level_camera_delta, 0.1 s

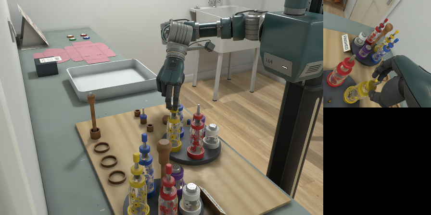R 42 421 828, -2 100 -5, -25 -5 -97, 27, tips 14 27 124, 23 69 126, 5 69 125, -10 43 56, -22 42 51. Base. Camera 621, 0 47 88, 100 0 0

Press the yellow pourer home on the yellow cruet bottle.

R499494497500500500504t500497500i500501500m500501500r500500503l500498504
